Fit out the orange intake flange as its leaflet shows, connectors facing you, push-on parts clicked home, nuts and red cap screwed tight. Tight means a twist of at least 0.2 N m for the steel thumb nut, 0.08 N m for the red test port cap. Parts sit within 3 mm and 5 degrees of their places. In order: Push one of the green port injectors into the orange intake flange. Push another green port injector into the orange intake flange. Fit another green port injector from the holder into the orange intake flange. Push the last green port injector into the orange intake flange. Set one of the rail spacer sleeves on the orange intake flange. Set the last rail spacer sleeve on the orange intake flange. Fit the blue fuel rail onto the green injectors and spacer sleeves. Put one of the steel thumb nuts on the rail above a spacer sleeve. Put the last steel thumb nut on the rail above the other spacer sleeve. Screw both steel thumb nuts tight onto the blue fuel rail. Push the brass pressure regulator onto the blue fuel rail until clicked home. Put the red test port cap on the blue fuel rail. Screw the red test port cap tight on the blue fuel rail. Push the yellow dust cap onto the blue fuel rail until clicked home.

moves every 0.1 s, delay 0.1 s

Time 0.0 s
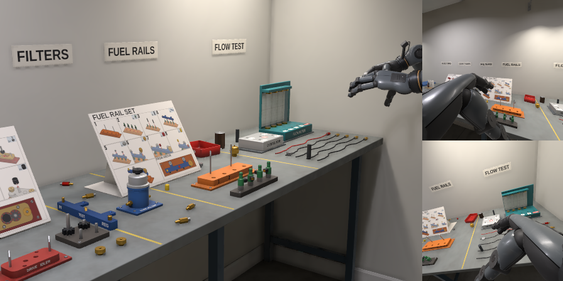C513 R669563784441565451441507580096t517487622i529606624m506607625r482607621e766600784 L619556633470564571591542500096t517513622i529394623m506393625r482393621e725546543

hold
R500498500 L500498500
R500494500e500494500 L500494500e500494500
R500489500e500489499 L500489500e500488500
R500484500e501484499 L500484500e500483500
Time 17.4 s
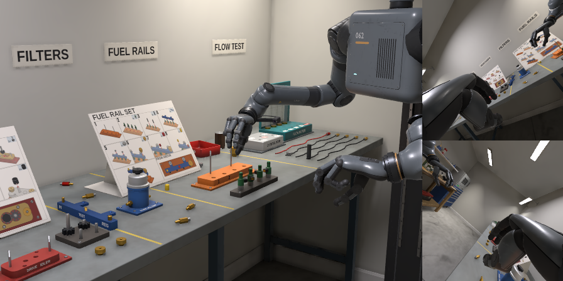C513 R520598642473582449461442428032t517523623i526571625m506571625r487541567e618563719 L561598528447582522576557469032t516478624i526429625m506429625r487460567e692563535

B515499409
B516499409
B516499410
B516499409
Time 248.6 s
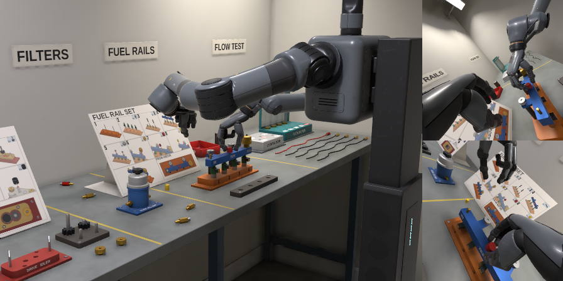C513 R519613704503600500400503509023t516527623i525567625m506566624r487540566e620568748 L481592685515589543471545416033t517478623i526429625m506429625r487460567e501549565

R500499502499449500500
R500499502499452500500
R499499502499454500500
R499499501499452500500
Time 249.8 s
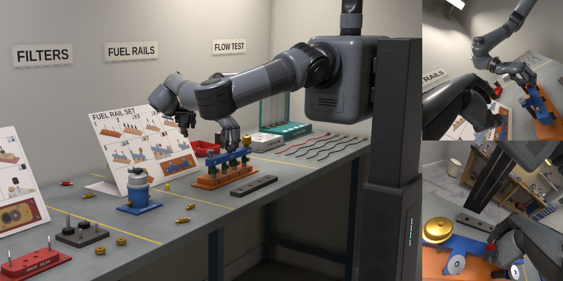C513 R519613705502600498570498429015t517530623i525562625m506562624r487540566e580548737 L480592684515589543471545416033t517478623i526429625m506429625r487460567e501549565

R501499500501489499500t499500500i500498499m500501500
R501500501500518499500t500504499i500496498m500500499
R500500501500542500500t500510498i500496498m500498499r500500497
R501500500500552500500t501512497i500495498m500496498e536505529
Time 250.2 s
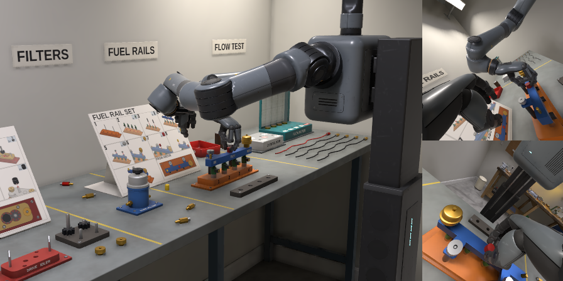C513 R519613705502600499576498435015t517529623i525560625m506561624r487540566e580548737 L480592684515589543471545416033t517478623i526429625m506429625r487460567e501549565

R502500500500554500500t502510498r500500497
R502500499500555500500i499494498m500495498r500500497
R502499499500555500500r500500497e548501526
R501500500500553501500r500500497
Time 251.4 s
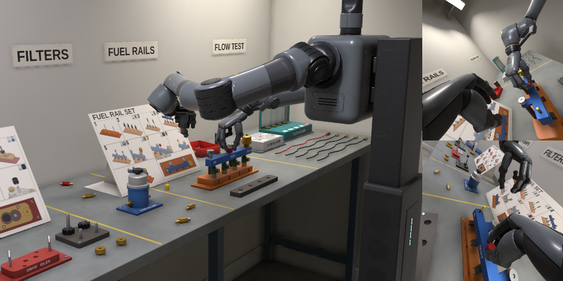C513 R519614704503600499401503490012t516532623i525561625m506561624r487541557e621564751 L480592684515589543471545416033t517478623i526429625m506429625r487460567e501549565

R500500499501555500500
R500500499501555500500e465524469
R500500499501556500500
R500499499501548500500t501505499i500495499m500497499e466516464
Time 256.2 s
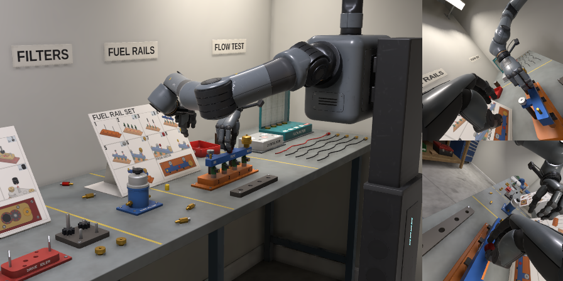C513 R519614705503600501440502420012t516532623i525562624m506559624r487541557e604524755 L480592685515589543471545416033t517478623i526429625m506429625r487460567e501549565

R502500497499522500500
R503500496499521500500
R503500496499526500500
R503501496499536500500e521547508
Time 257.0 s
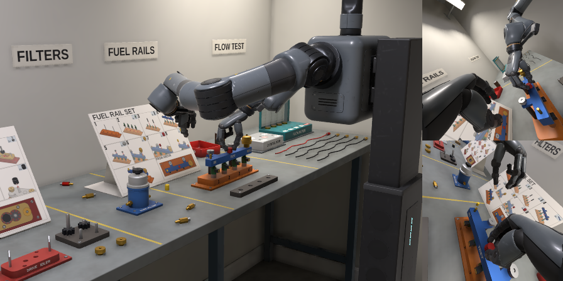C513 R519614705503600499401503516012t517532623i525562624m506559624r486542557e609540756 L480592685515589543471545416033t517478623i526429625m506429625r487460567e501549565

R499500497500555501500
R499499497500555500500e463528474
R499499497501552500500t501506498m500497499
R499498497501533500500t500502500i500499500m500499500
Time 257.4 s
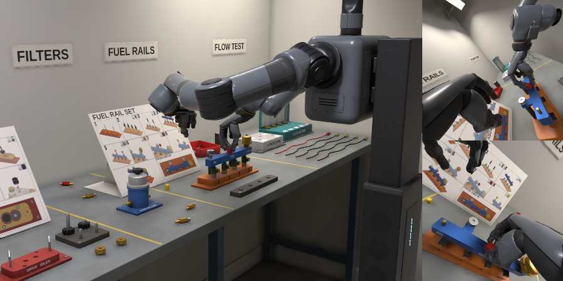C513 R519614705502600498437503577012t517532623i525562624m506559624r486542557e598549749 L480592685515589543471545416033t517478623i526429625m506429625r487460567e501549565

Rt500499500i500501500m500501500
R499498498i500501500
Rt501498500i500502500m500501499
Rt500497500i500502500m500502499
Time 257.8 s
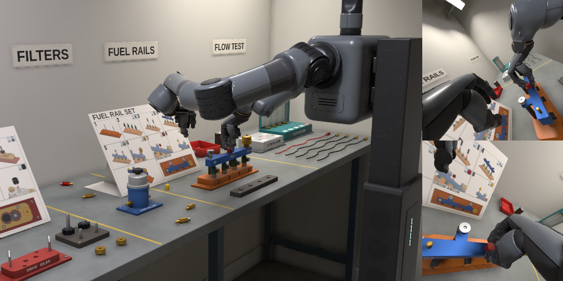C513 R519613704502600499461502592015t517531623i525564625m506561625r486542557e593554745 L480592685515589543471545416033t517478623i526429625m506429625r487460567e501549565

Rt500497500i500503500m500502499
Ri500502500m500502500
R500500500500490500500i500500499m500501500
R501501501500469500500i500499500e519482519
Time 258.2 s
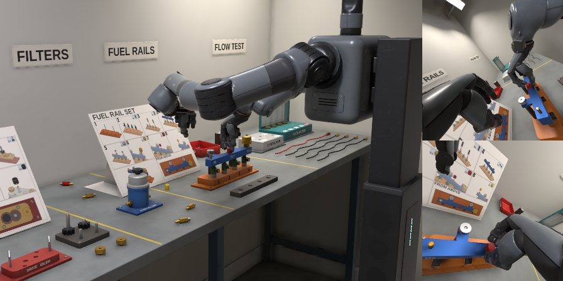C513 R518613704502600499461502592021t517528623i525567625m506565624r486542557e592554744 L480592684515589543471545416033t517478623i526429625m506429625r487460567e501549565

R502502501500452500500
R503501500500445500500r500500501e536472526
R502500500499444500500t500499500i500501500m500502500r500499505
R501500501499445500500r500498506e529470516
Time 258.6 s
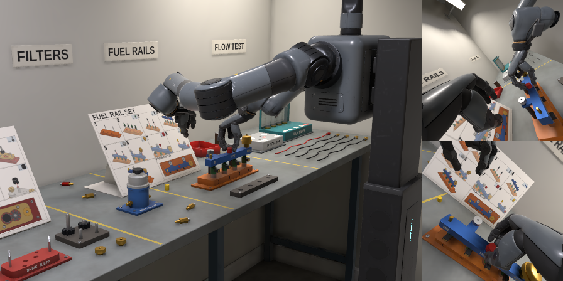C513 R519614704503600500415502552021t517528623i525566625m506565624r486542557e603545753 L480592684515589543471545416033t517478623i526429625m506429625r487460567e501549565

R501500501499447500500r500499505
R501500500499450500500t500499500r500499504
R501500500499455500500r500500504e489454498 Le500501500
R500498501499466501500
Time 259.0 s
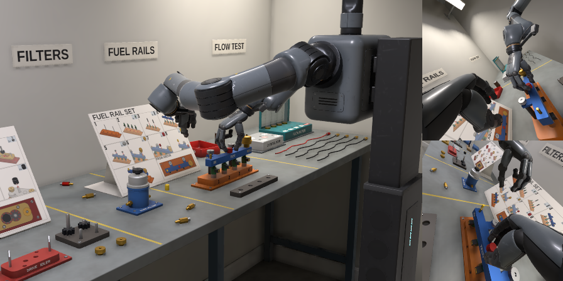C513 R520614704503600500403503476023t517527623i525567624m506567624r487541563e611531758 L480592684515589543471545416033t517478623i526429625m506429625r487460567e501549565

R499498501499476501500r500500502
R499499502499481500500e479466487
R499499503500482500500e487484492
R500500501501482500500e498511501
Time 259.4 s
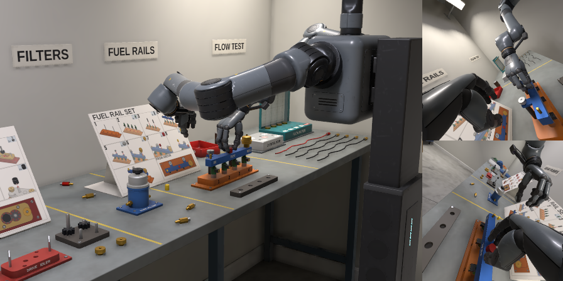C513 R520614705502600499422501438024t517527623i525567624m506567624r487540566e602514754 L480592684515589543471545416033t517478623i526429625m506429625r487460567e501549565

R501501499500479499500e506531507
R501501501500471499500e504546506
R501500501500462499500e495547499
R500500501500455500500
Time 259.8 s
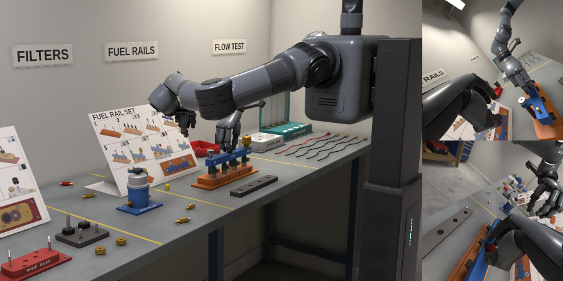C513 R520614704503600500448501415024t517527623i525567624m506567624r487540566e603525755 L480591684515589543471545416033t517478623i526429625m506429625r487460567e501549565

R499500500500449500500
R499500500500446500500t500504500i500496500m500495500e460514475
R499500500500445500500
R498499500501445500500t500504500i500496500
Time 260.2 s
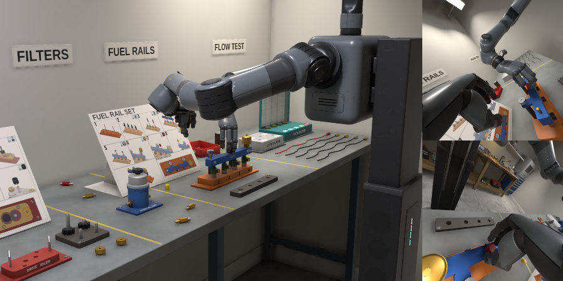C513 R520614705502600498519498402022t517527623i525566624m506566624r487540566e591537749 L480592684515589543471545416033t517478623i526429625m506429625r487460567e501549565

R499500501502445500500t500501500i500496500m500495500e463500466
R499500500502457500500t500499500i500496500m500495500
R499500500502479500500i500495500m500495500
R500500500502507500500i500495500m500501500
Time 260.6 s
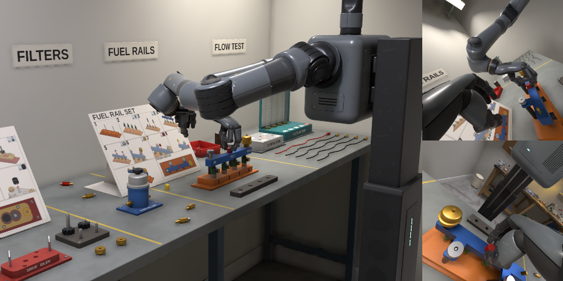C513 R519613705502600498581497441015t517529624i525561625m506560625r487540566e576539736 L480592684515589543471545416033t517478623i526429625m506429625r487460567e501549565

R501500502501534500500t500504499i500499499m500499499e517498519
R501501502500550500500t501509498i500498498m500498498r500500498
R500501501500555500500t501511497i500497498m500496498r500500497e536494532
R501500500500555500500t501510498i500496499m500495498
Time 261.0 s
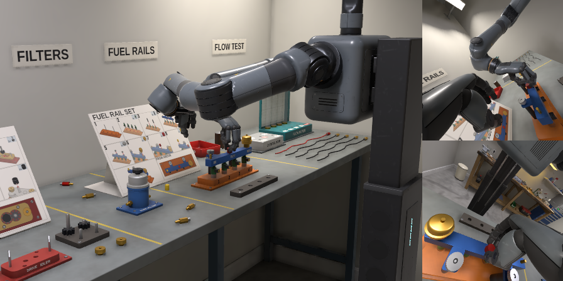C513 R519614705502600499553498415013t517530623i525559624m506560624r487540566e583538743 L480592684515589543471545416033t517478623i526429625m506429625r487460567e501549565

R501500500501555500500m500494498r500500497
R501500500500553500500r500500497e540485523
R501500500500549501500e529471516
R501501500500544501500r500500497e513454506
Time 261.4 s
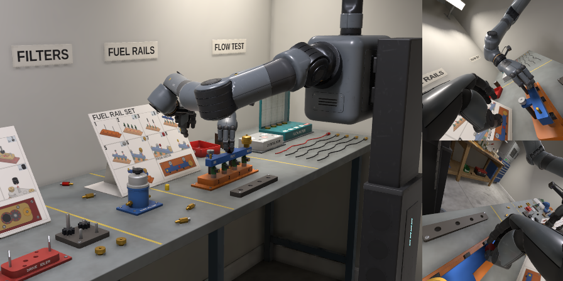C513 R519614704503600500474500403012t516531623i525559624m506560624r487540562e600533754 L480592684515589543471545416033t517478623i526429625m506429625r487460567e501549565

R501500500500534501500e502456499
R501500500500524501500e496462494
R501500500500520500500t502508498m500493497r500501498
R502500499499519500500
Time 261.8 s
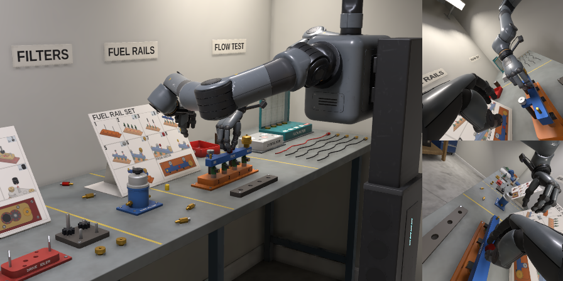C513 R519614705503600500429502430012t516531623i525560624m506560625r487540559e602516754 L480592684515589543471545416033t517478623i526429625m506429625r487460567e501549565

R502500499499519500500
R502501499500525500500r500501499
R502501499501536500500
R502500499501546501500e515548504
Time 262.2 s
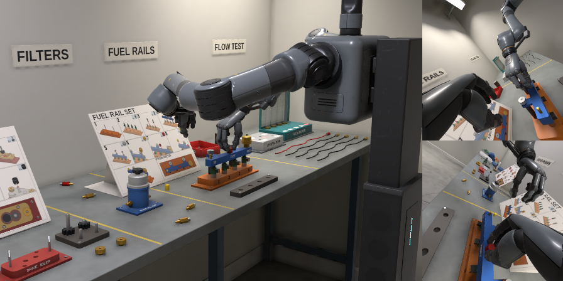C513 R519614704503600499410503456012t516531623i525559624m506560625r487542557e607522757 L480592685515589543471545416033t517478623i526429625m506429625r487460567e501549565

R501500499500551501500
R500500500500554501500e484534490
R500501501501556500500r500501499
R501501502501556500500t502506498i500499499e466528479
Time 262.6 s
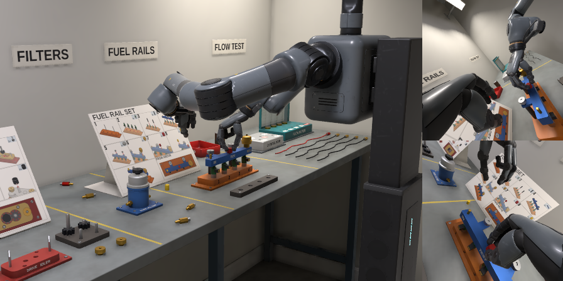C513 R519614704502600498404502528011t517532623i524558624m506562625r487542557e608540756 L480592684515589543471545416033t517478623i526429625m506429625r487460567e501549565

R501500502501555499500
R502500501501550499500t501504499m500494498
R503499500501530499500t500502500m500498500
R504499500501511499500t499500500i500500501m500501500
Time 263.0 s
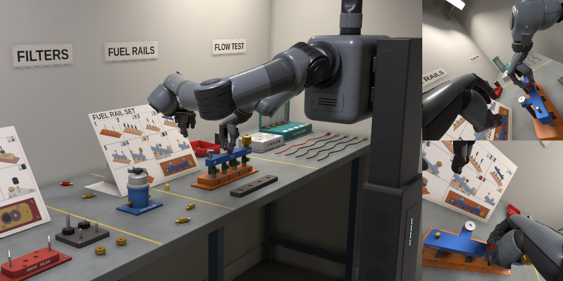C513 R518613704501600499453502588011t517532623i524557623m506562625r486543556e594552746 L480592684515589543471545416033t517478623i526429625m506429625r487460567e501549565

R504499500t500499500i500501500m500501499
Rt500498500i500502500m500501499
Rt500497500i500502500m500501499
Rt500496500i500503500m500503500
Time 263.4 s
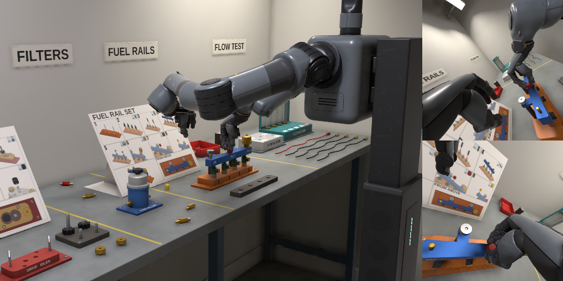C513 R518613704501600499462501592015t517531623i525560624m506566626r486543556e592554744 L480592684515589543471545416033t517478623i526429625m506429625r487460567e501549565

R502500501500499499500t500498500i500503500
R502500501500485499500m500502500e507488510
R502501501500467500500
R502501501500456500500
